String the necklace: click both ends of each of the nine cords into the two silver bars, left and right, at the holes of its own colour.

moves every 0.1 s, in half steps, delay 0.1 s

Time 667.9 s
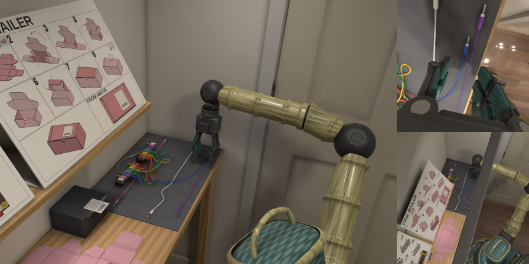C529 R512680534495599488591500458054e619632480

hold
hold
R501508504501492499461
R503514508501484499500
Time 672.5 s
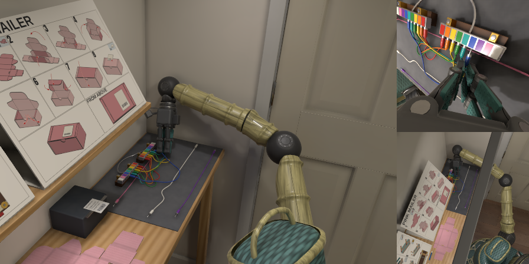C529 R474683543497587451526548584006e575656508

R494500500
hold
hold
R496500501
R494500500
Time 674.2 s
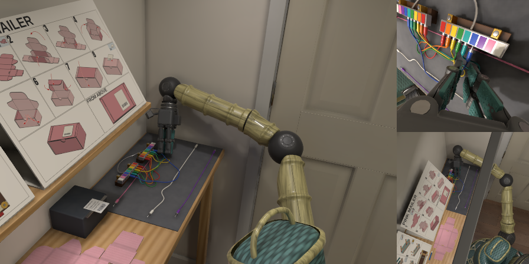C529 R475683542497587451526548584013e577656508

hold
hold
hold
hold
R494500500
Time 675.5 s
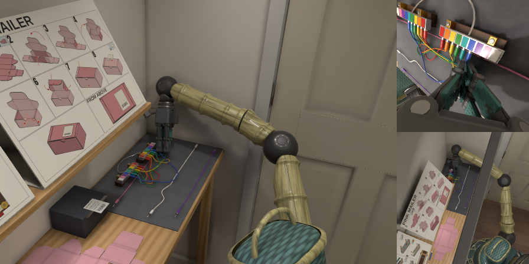C529 R473683543499587450526548583001e573656508

hold
R492502500
R496502499501502504515
R499502499
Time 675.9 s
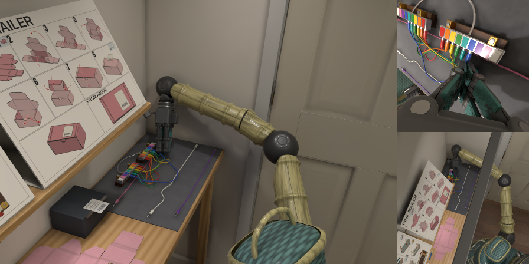C529 R473683543498587450526548584006e574655508

hold
R497500500
R497498500
R500488500e503502503
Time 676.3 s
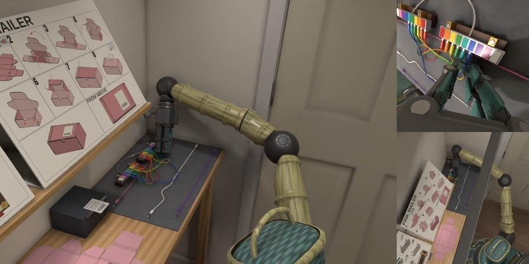C529 R473683543498587451526548584021e574655508

R501476499500502500533e500498500
R506470497
R504468496
R503480497
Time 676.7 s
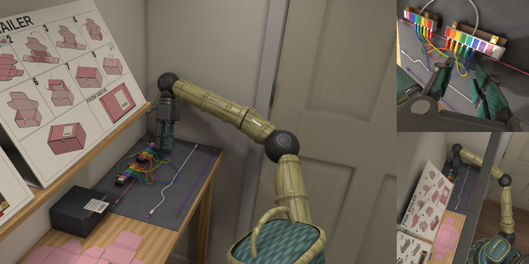C529 R474677543497587451527548583054e574654507

R500494497
hold
hold
hold
hold
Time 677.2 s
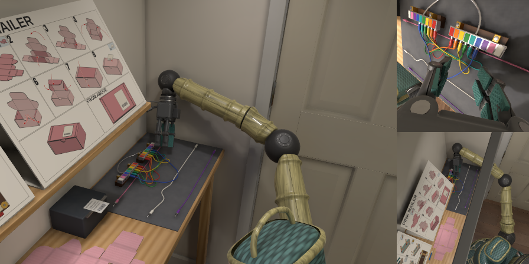C529 R474676542497587451527548583054e574654507

R507496487503488500500
R517492469508476500500
R526492442516460498500e525468477
R532494419520448497500e531438454
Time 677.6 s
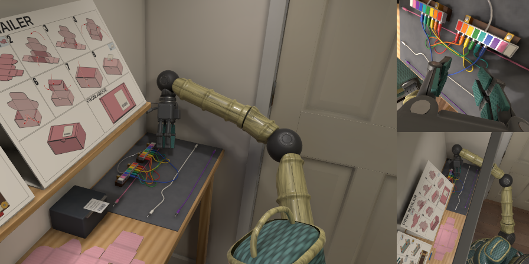C529 R478676536505590456512543590054e577650505

R530496406521446498500e538432447
R532496405518448501500e546452461
R532502408517448503500e549474475
R529504405517448505500e549482481
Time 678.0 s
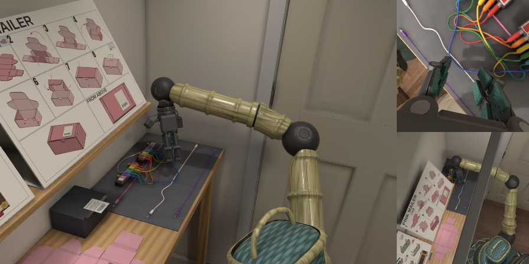C529 R484676515519595476474529592054e587639496

R524502401516448507500e549486484
R526504402514450508500e548490485
R524506404513450510500e548494488
R524506401514448511500e545498491
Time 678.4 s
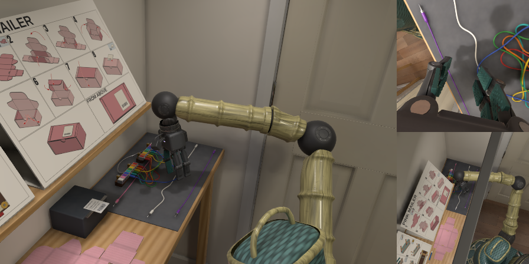C529 R490677494519598495438515577054e598637492

R523508402513446513500e545502494
R519510406510446515500e540510500
R512510431507456513500e527522512
R505510455503470508500e514522517
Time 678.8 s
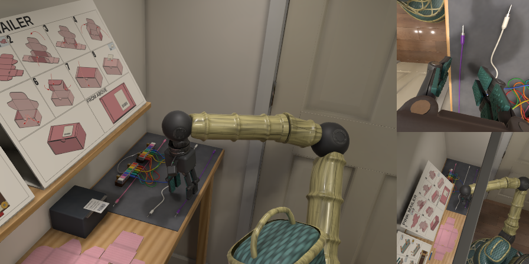C529 R494679476509599510414503552054e605637491

R500508480499486504500
R499500493499496501500
hold
hold
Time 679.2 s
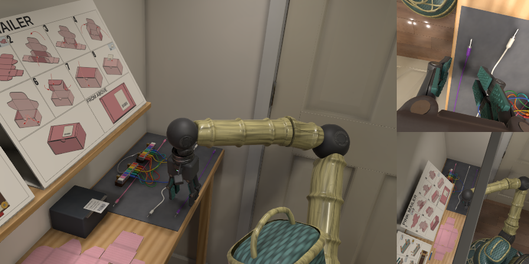C529 R494680472505599511410500543054e607640493

R494506492499494501461
R487512482500486500500
R487520482500486500500
R490524487500490500500
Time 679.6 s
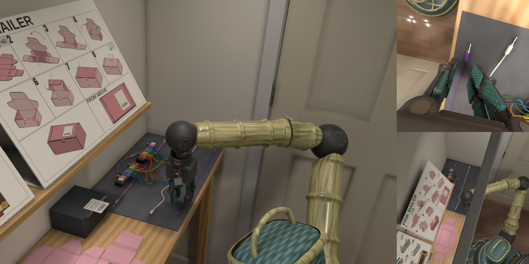C529 R492682469504599512407500536014e605640494

R496524496
R497520497
R500514497
R500510500
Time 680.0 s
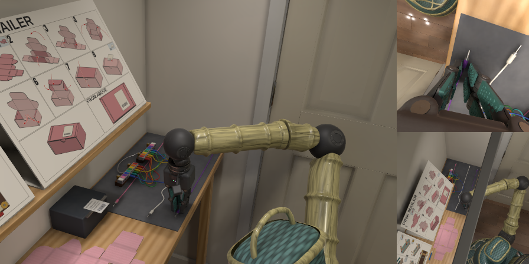C529 R492687468504599512406500534015e604641495

hold
R500504500500500500493
R500504500500500500493
R500504500500500500493
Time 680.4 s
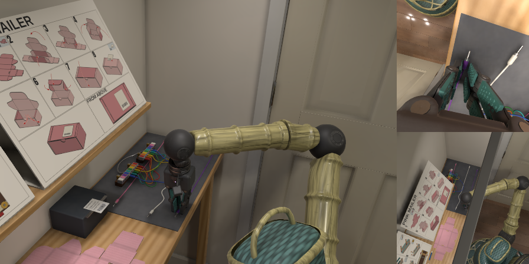C529 R492687468504599511406500534010e604641495

hold
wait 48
R493484507501506501500
R486468514503516506500e499492493
R480464523509534514500e504486487
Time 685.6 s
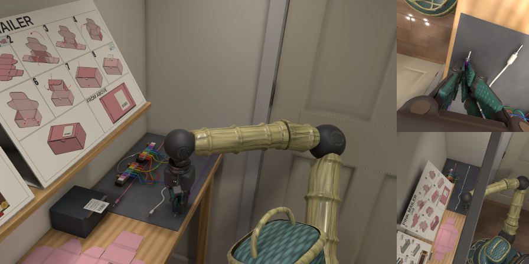C529 R491685470503599511407499537007e604640494

R475472531513552521500e508478477
R469480531517560522500e504468470
R466488531520562522500e493464465
R464492529523562520500e481458459
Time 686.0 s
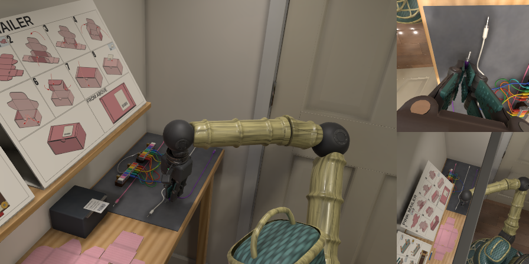C529 R485680476495597522429481568007e604634488

R461494529523562517500e467452454
R458498529526562514500e450446448
R456502527528562511500e433444443
R452504526528562508500e416444437
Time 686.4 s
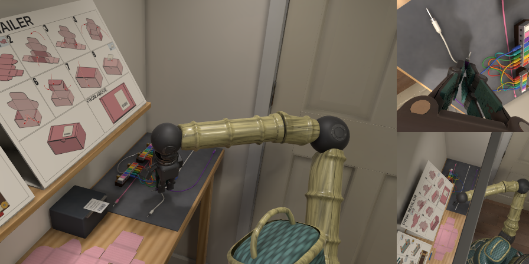C529 R477679483499591541470461587007e593623477

R448504527528562505500e399448435
R447508529530562501500e381458433
R445514527528558497500e372470436
R451516525521544496500e391486454
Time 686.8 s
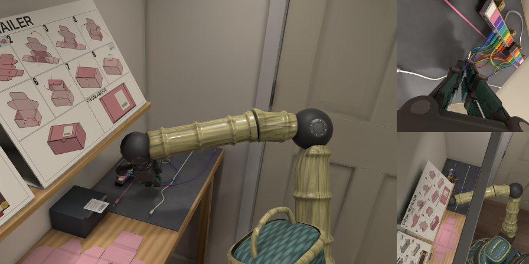C529 R467680488516583554506445583007e576615467

R462514519514526497500e422498477
R473510513507512499500
R479506507503504500500
R484504504
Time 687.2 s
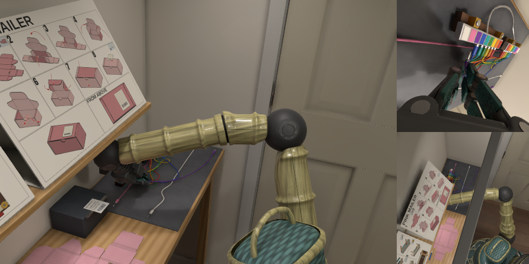C529 R458683493531576557523436573007e557614460

R489500503
R489500503
R489500503
R493500501
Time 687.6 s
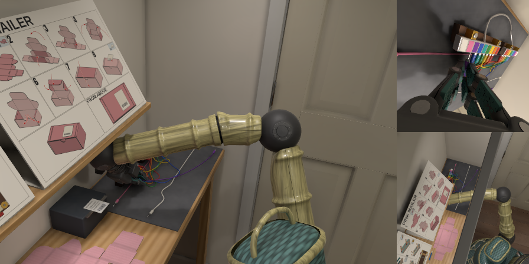C529 R455683493531576557524436573007e555615460

hold
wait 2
R493500501
R490500502
R493500501
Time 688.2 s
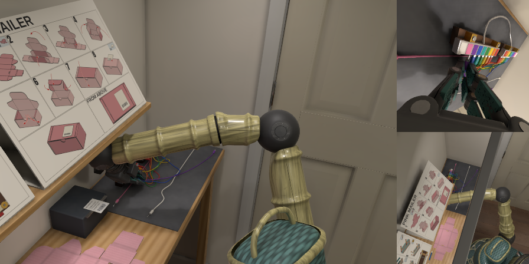C529 R455683494531576557524436573007e554615460

R500500500500498500506
hold
hold
hold
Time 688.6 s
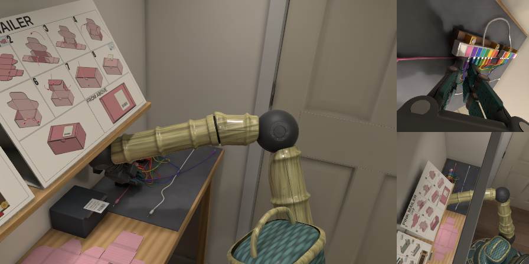C529 R454683494531576557523436573013e554615460

R503500497
R517500494
R528500491e530496504
R524498493
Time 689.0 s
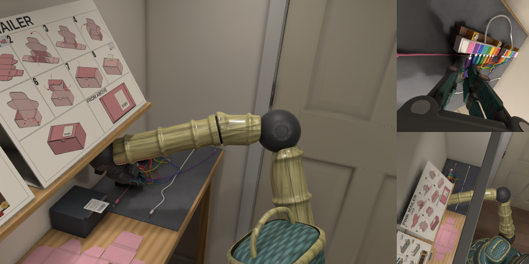C529 R457683493531576557523436573013e557614460

hold
hold
R500500500500502500487
hold
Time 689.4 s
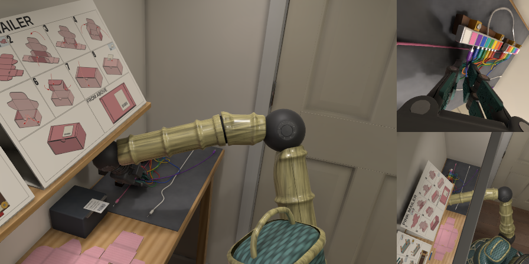C529 R459683492531576557523436573009e558614460

hold
hold
hold
R494500500
R489500503
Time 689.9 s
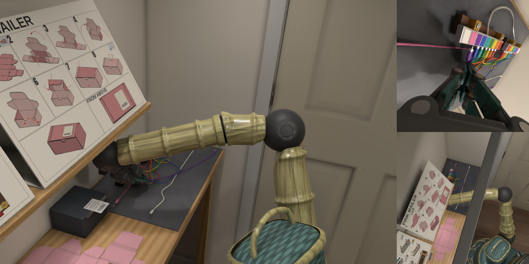C529 R458683492531576557524436573001e558614460

R486500503
R486500503
R484500504
R483500506
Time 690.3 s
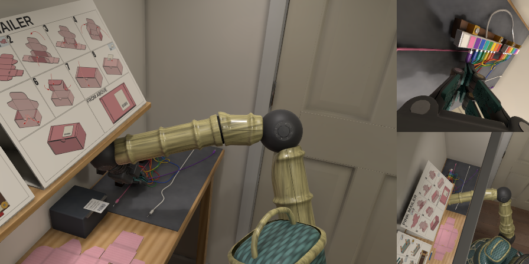C529 R457683493532576557524436573001e556614460

R483502506
hold
hold
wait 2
R493500501500496503500
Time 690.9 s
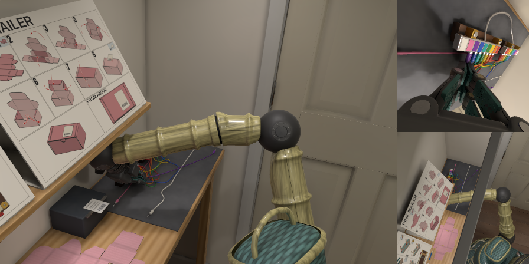C529 R456683493533576557524436573001e554615460

R497500500500496503515
hold
R497500500
hold
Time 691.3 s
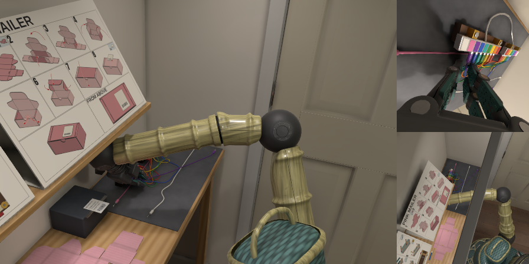C529 R456683493531576557523436573021e555614460

hold
R500490494
R500478489500500500533e504498496
R503470486e507496493
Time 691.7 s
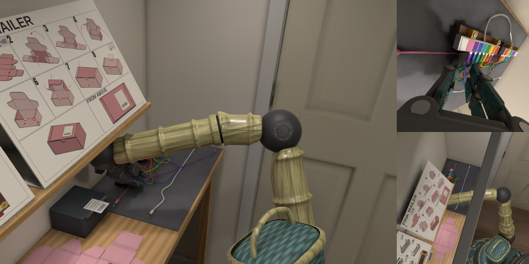C529 R456681492531576557523436573033e556614459

R504472487e507492490
R503482491e504494493
hold
hold
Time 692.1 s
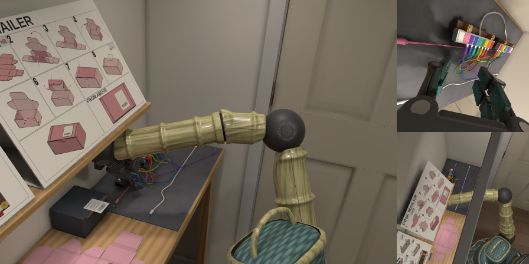C529 R456677490531576557523436573054e557613458

hold
R524498493500504500500
R554496491500512500500
R583492501501526501500e552490498
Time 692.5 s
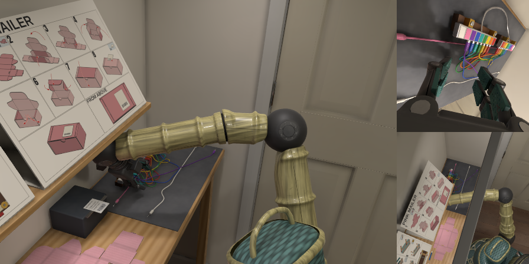C529 R462677489533576556526436572054e561612457

R599496513499540501500e558494504
R605498530490550504500e565502516
R604496543483556511500e572510532
R597498558479560519500e582520544
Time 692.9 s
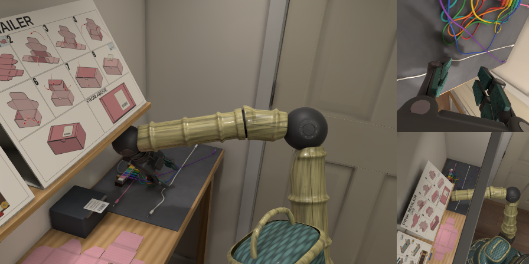C529 R484676495546581537553442562054e576612461

R593498568476560524500e591528550
R587500574478560529500e597534550
R581500577481560531500e599538544
R574502578485558533500e599540539
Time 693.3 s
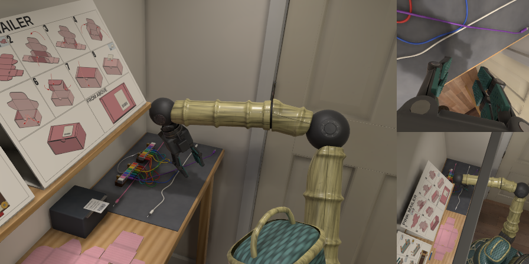C529 R501676508538592507583462542054e591617469

R569504581489558534500e598542532
R562504580495560534500e595542523
R555506584499560533500e586540517
R542508589502562527500e561530512
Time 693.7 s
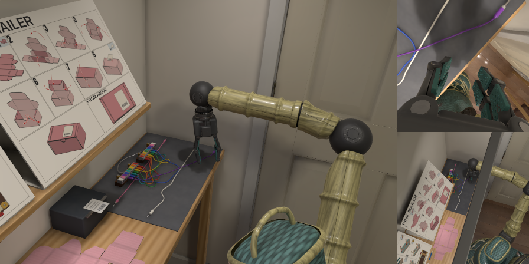C529 R516677526511599488599489501054e613626476

R528508589503562517500e530518507
R504510571504550507500e494504506
R486508548504532501500
R485504524501516499500
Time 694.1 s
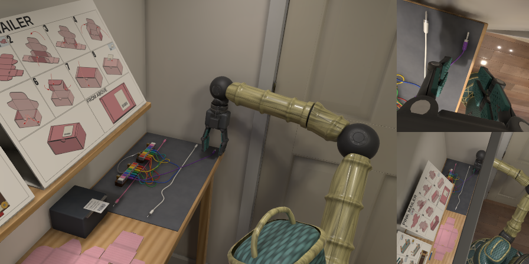C529 R520680545495599489591500459054e619630479

hold
R499500499
hold
hold
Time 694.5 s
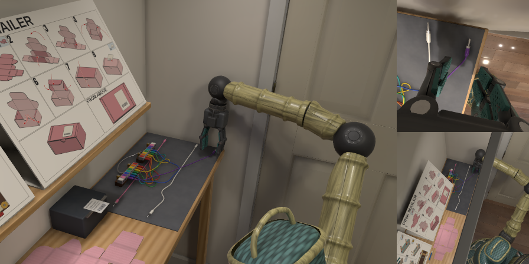C529 R519680546495599489590500457054e617630479

hold
R503506503500492500460
R506512508501484501500
R506520508500484500500
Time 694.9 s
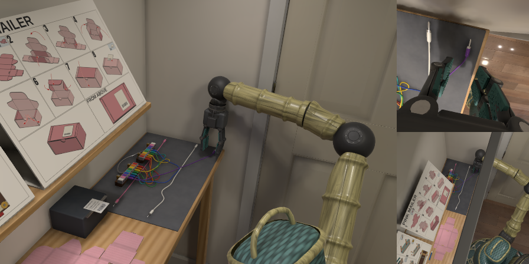C529 R520682547495599489593500462025e618631480

R503522503500488500500
R500522500
R500520500
R500516500e504508507
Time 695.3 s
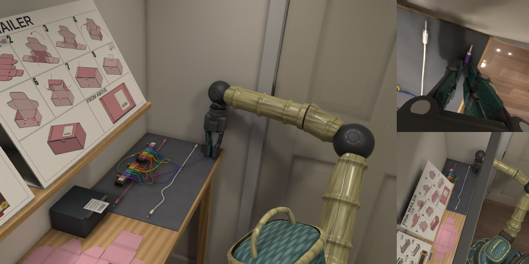C529 R520686547496599489595500467014e619632481

R500510500e504506507
R500504500e501502504
Re500502500
hold
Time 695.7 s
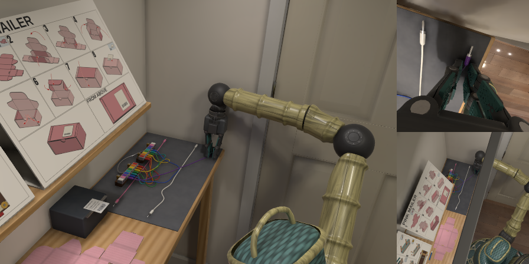C529 R520687547496599489594500467014e619633482

R500502500500500500486
hold
hold
hold
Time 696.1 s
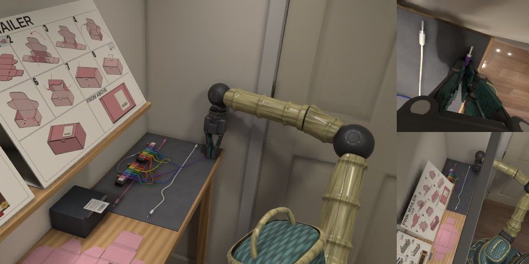C529 R520688547496599489594500467006e619633482

hold
hold
R490484496501494501500
R479468493501484504500
R467462488502464510500
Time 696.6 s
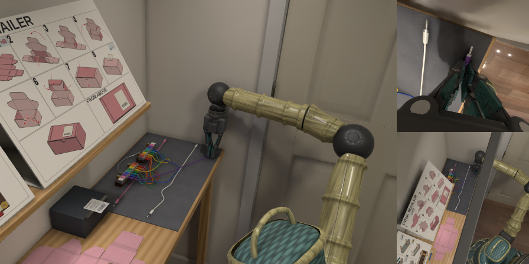C529 R518684547495599489596502473006e618633482

R459470485502446516500e495520526
R455482486500438517500e495528534
R452490489500436517500e486528537
R449492489497436517500e478528537
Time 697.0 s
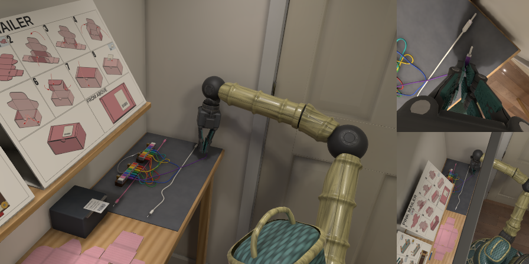C529 R508680544489598486598513517006e616638488

R449494492495436517500e469530537
R448498496492436517500
R446500498490438516500
R443502498489438514500
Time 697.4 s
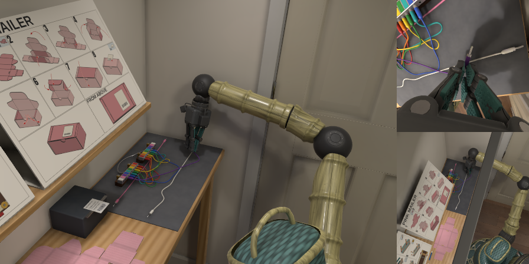C529 R497679543486596475576526559006e606643496

R442504499487436513500
R439508502486436511500e410530538
R438510503486440509500e403532534
R446514503489456506500
